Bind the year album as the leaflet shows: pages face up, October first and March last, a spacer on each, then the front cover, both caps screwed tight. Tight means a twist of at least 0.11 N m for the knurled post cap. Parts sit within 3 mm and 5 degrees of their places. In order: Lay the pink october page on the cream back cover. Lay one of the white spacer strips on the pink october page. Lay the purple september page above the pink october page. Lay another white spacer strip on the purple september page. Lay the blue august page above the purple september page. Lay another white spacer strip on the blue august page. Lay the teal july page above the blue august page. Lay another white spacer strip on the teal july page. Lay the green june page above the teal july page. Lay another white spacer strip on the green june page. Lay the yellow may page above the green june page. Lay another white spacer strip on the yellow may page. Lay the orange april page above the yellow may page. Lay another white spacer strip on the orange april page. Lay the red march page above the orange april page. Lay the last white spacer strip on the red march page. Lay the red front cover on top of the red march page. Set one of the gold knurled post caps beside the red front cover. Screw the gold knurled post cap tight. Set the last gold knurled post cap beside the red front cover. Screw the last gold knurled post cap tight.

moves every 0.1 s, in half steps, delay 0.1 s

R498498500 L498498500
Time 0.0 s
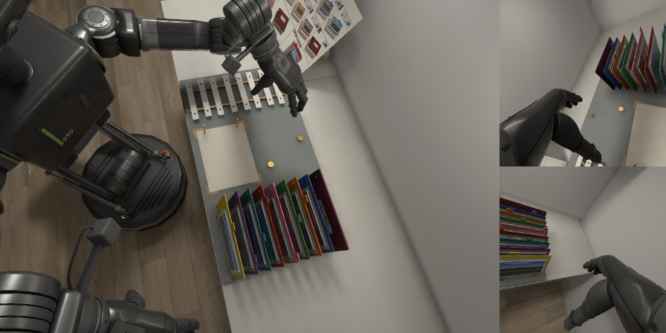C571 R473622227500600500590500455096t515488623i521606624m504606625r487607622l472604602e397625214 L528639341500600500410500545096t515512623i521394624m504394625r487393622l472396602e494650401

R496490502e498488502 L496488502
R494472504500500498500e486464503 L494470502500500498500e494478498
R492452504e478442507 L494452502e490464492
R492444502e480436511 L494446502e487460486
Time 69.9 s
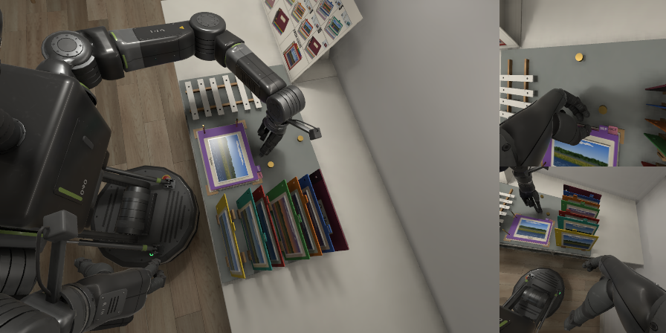C571 R454623245459588526589544491096t515488623i523606624m506606625r490540566l478539560e428603167 L527684330462581455453441434013t515467624i524440625m506439625r490459566l479461560e480639396

L494476600515528477500
L494476602515528477500
L494476600515528475500
L494478600515528475500
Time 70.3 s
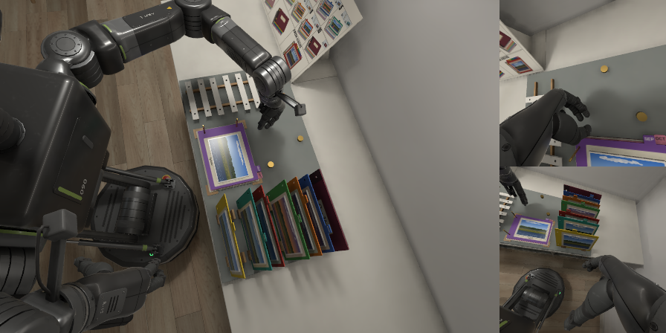C571 R454623245459588526589544491096t515488623i523606624m506606625r490540566l478539560e428603167 L526680351469590470432457441013t515467624i524440625m506439625r490459566l479461560e469635410

L494480598515528475500
L496488596513528477500
L499496592513528477500
L503508590515528475500
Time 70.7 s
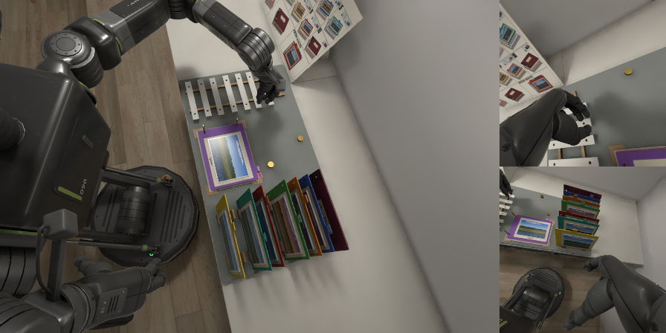C571 R454623245459588526589544491096t515488623i523606624m506606625r490540566l478539560e428603167 L526677372480597485415475453013t515467624i524440625m506439625r490459566l479461560e454633422

L507516584515528475500
L507520574513524477500
L508518562511520482500
L506514544508516488500
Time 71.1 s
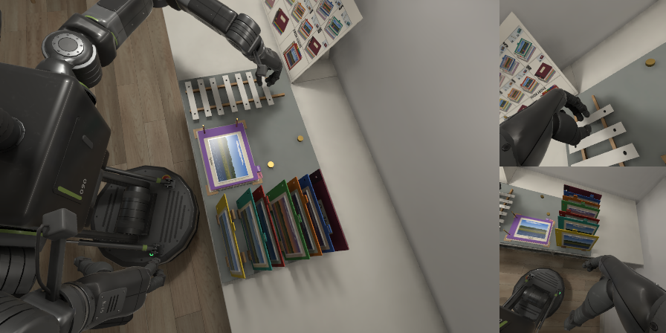C571 R454623245459588526589544491096t515488623i523606624m506606625r490540566l478539560e428603167 L528681389495600497405494468013t515467624i524440625m506439625r490459566l479461560e441632429

L503508530506510492500
L501504514502504494500
hold
hold
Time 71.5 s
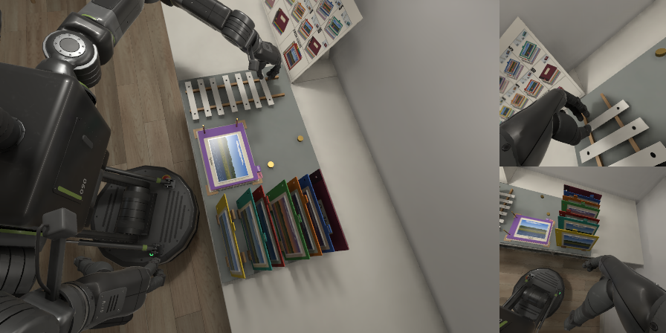C571 R454623245460588526589544491096t515488623i523606624m506606625r490540566l478539560e428603167 L529682395500600500403500474013t515467624i524440625m506439625r490459566l479461560e438632430

L500498498
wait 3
L500498498
hold
L500498498
L500498498
hold
hold
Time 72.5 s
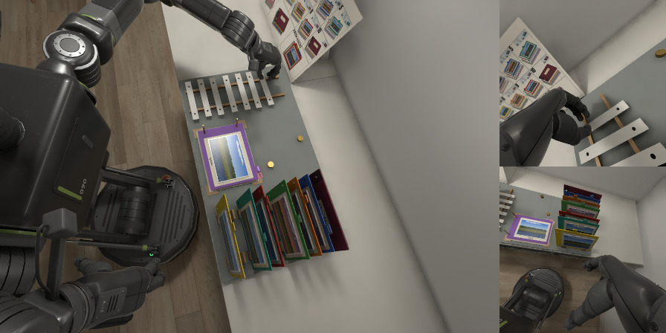C571 R454623245460588526589544491096t515488623i523606624m506606625r490540566l478539560e428603167 L530683394500600500403500474013t515467624i524440625m506439625r490459566l479461560e438632430

L498502498t500506500i500494500m500494500
L498506498i500493500
L498512498500498500500t500505500
L496518498
L496522498500496500500
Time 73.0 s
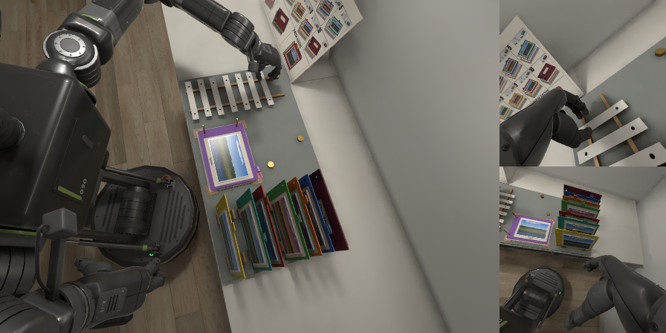C571 R454623245460588526589544491096t515488623i523606624m506606625r490540566l478539560e428603167 L529685394500600500404500473025t515473624i524433625m506433625r490459566l479461560e438633430

L496522500
L498520500
L500518500
L500512498e502494500
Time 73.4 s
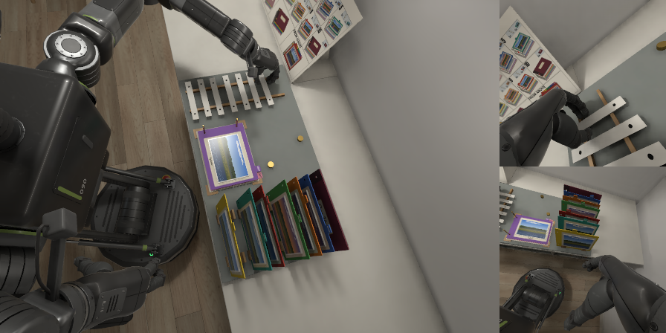C571 R454623245460588526589544491096t515488623i523606624m506606625r490540566l478539560e428603167 L529689394500600500404500472025t515473624i524433625m506433625r490459566l479461560e438634430

L500506498
hold
hold
hold
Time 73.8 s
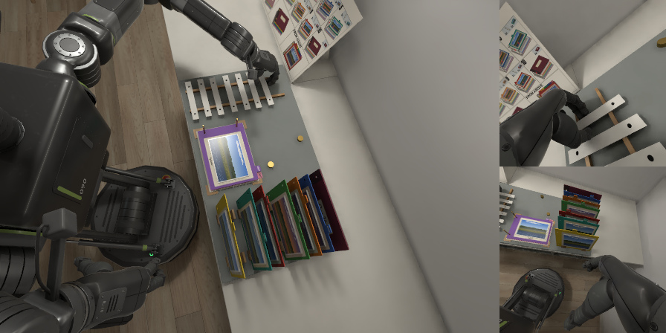C571 R454623245460588526589544491096t515488623i523606624m506606625r490540566l478539560e428603167 L529691394500600500404500472025t515473624i524433625m506433625r490459566l479461560e439633429

Lt500497500i500502500m500502500
Lt500495500i500504500m500505500
Lt500495500i500504500
Lt500496500i500505500m500505500
Lt500501500i500505500m501500500
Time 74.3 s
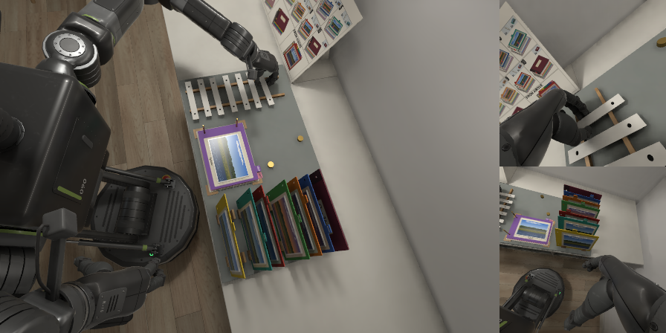C571 R454623245460588526589544491096t515488623i523606624m506606625r490540566l478539560e428603167 L529691394500600500404500472018t515470625i524437625m506437626r490459566l479461560e439633429

Lt500496499i499501500m500501499
Lt501491497i499501499m500503498r500500498l500499498
Lr500500497l501500497
Lt501491498i500504499m500504499l501499497
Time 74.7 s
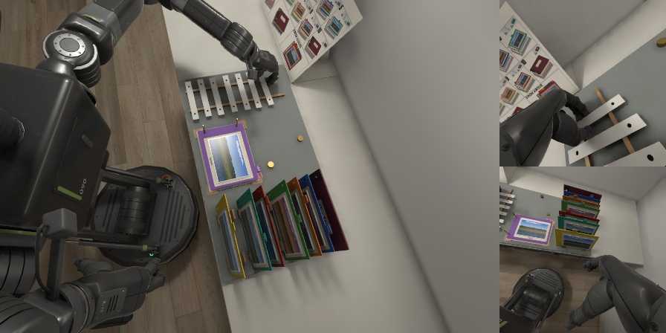C571 R454623245460588526589544491096t515488623i523606624m506606625r490540566l478539560e428603167 L529691394500600500404500472017t515468624i524436625m506437625r490459564l479461558e439633429

Lt501493499r500500497l501499497
Li499505499r500500497
L498494498r500500497l500500498
L498488498
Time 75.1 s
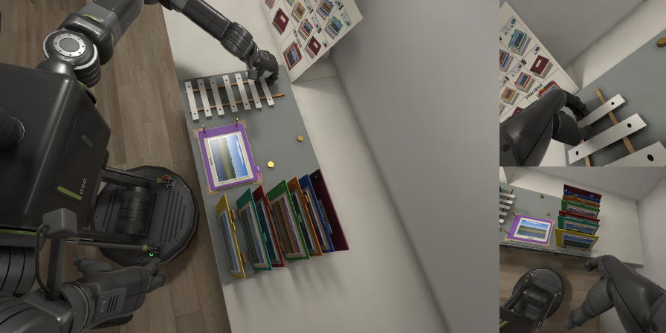C571 R454623245460588526589544491096t515488623i523606624m506606625r490540566l478539560e428603167 L529691394500600500404500472016t515469625i524437626m506438625r490459560l479460555e438633429

L496478492500506500500t500492498i500503499r500500497l500500498
L491472486500514500500
L483466477500522500500
L479462471500528500500r499499499l500499499
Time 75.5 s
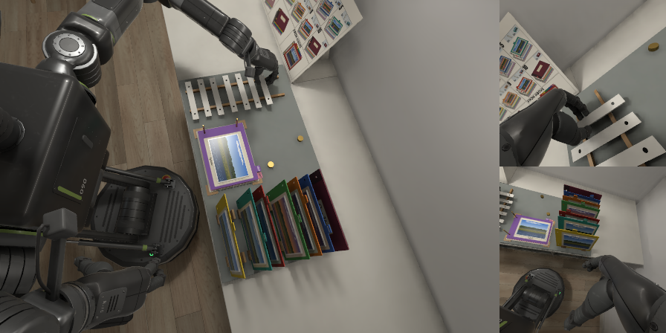C571 R454623245459588526589544491096t515488623i523606624m506606625r490540566l478539560e428603167 L527686391500600500402500481016t515469625i524437625m506437625r491459558l479460553e437631430

L475460463500534500500
L473462461500538500500
L470464459500540500500r500498499
L470464459500542500500
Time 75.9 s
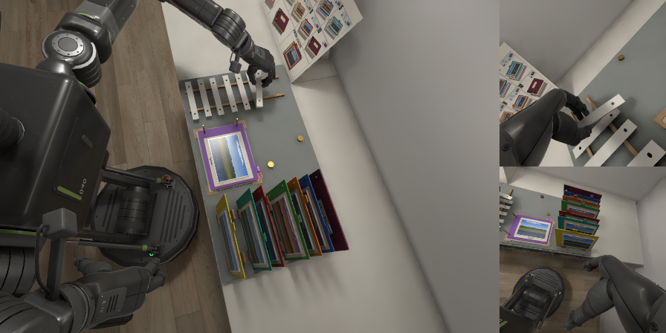C571 R454623245459588526589544491096t515488623i523606624m506606625r490540566l478539560e428603167 L522678384500600500400500506016t515469625i524437625m506437625r490458557l478459552e433629431

L470470457500540500500
L472474459498540500500
L472482459498540502500
L472488459500540502500
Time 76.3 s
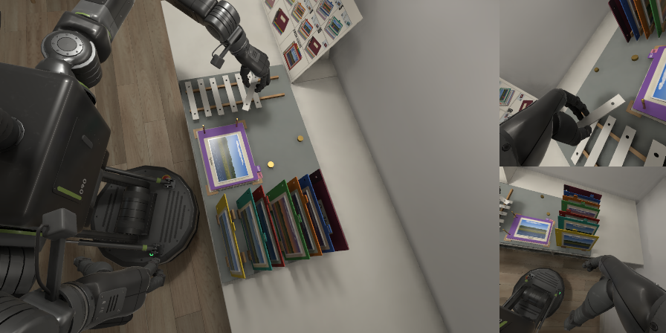C571 R454623245460588526589544491096t515488623i523606624m506606625r490540566l478539560e428603167 L516673376500600500406500534016t515469625i524437625m506437625r490457557l478459552e431628432

L470494459500540500500
L470496459500540500500
L470498459498540500500
L472498457498540500500
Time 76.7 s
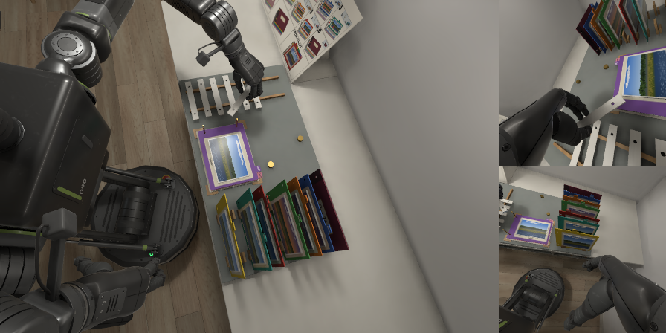C571 R454623245460588526589544491096t515488623i523606624m506606625r490540566l478539560e428603167 L510673367500600500420500559016t515469625i524437625m506437625r490457557l478459552e431628432

L472498459500540500500
L470500459500540502500
L470502459500540502500
L470504459500540500500
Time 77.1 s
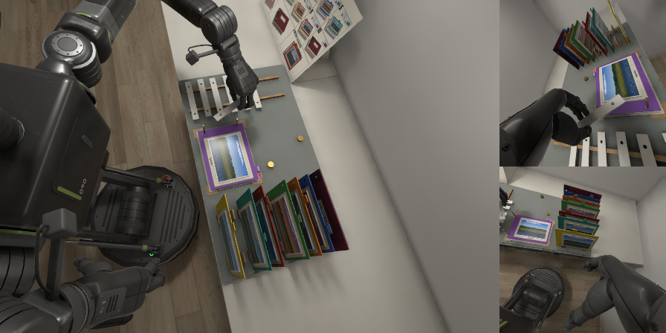C571 R454623245460588526589544491096t515488623i523606624m506606625r490540566l478539560e428603167 L504673359500600500440500580016t515469625i524437625m506437625r490457557l478459552e434629431

L472508459500540500500
L472510459500538500500
L475510463500536502500
L479508469500530502500
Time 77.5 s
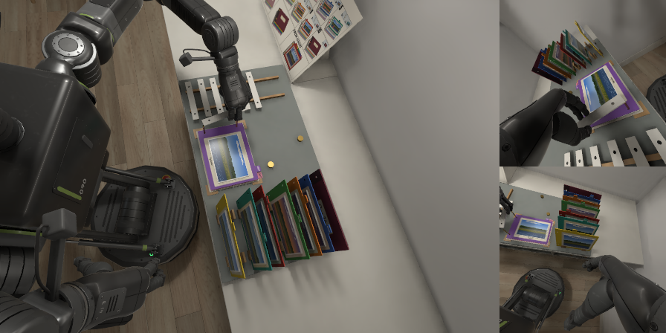C571 R454623245460588526589544491096t515488623i523606624m506606625r490540566l478539560e428603167 L499675351500600500463500593016t515469625i524437625m506437625r490457557l478459552e439631430

L485506479498522500500
L489504486498514500500e510496496
L494500492
L498498496500502500500
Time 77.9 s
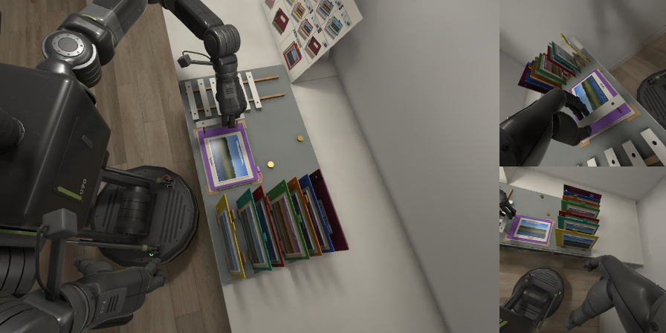C571 R454623245460588526589544491096t515488623i523606624m506606625r490540566l478539560e428603167 L496676348500600500474500597016t515469625i524437625m506437625r490457557l478459552e441631429

hold
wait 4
L498500500
hold
L500502500500502500500
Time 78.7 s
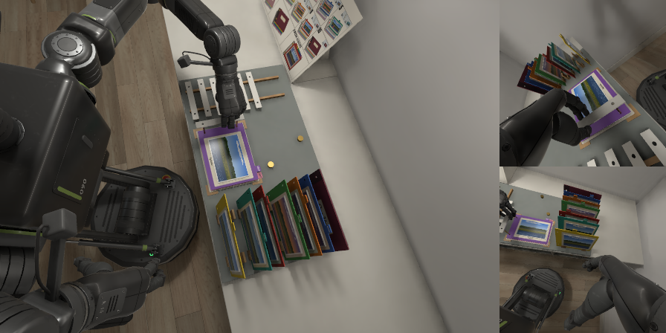C571 R454623245460588526589544491096t515488623i523606624m506606625r490540566l478539560e428603167 L496676348500600500474500597016t515469625i524437625m506437625r490457557l478459552e441631429

L500504500
L500506500
L500506500
L500506500
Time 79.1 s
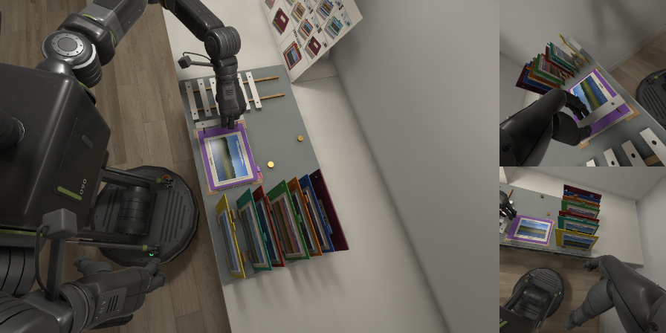C571 R454623245460588526589544491096t515488623i523606624m506606625r490540566l478539560e428603167 L496678348500600500475500597016t515469625i524437625m506437625r490457557l478459552e441631429

L498506500
L498504500
L500504500
L500502500
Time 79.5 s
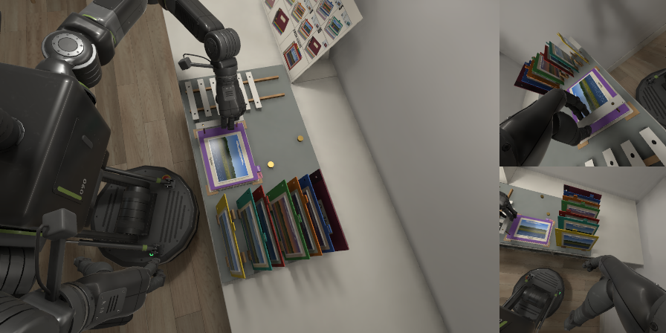C571 R454623245460588526589544491096t515488623i523606624m506606625r490540566l478539560e428603167 L496679348500600500475500597016t515469625i524437625m506437625r490457557l478459552e441632429

L500502500
hold
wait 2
L498502498
L498506498
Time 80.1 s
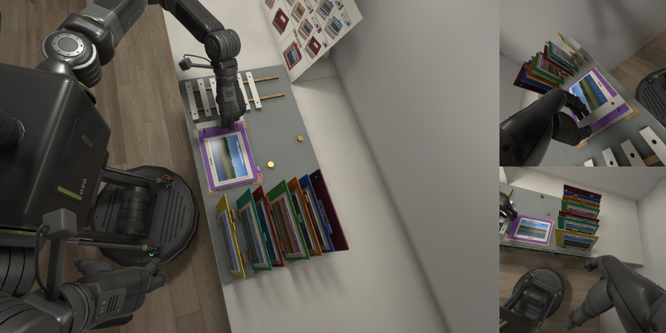C571 R454623245460588526589544491096t515488623i523606624m506606625r490540566l478539560e428603167 L496679348500600500475500597016t515469625i524437625m506437625r490457557l478459552e441632429

L500512500
L500518500
L500524500500500498500
L500528500
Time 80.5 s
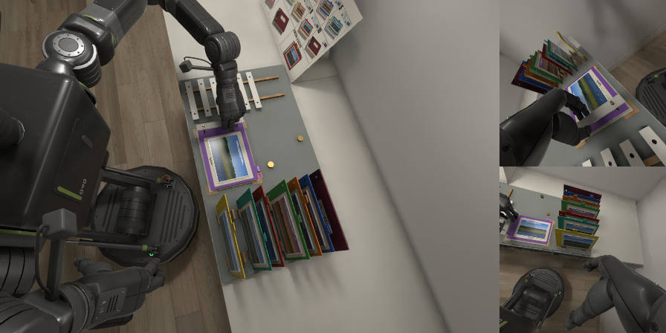C571 R454623245460588526589544491096t515488623i523606624m506606625r490540566l478539560e428603167 L496683348500600500475500597016t515469625i524437625m506437625r490457557l478459552e441633429

L500526500
L500522500
L500514500498500498500
L500508498
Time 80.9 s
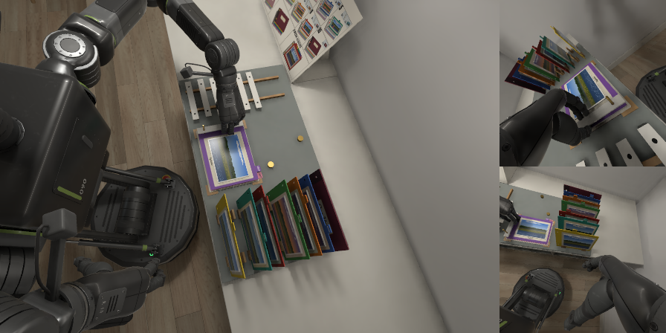C571 R454623245460588526589544491096t515488623i523606624m506606625r490540566l478539560e428603167 L496688348501600499475501597016t515469625i524437625m506437625r490457557l478459552e441634429

L498504500
hold
hold
hold
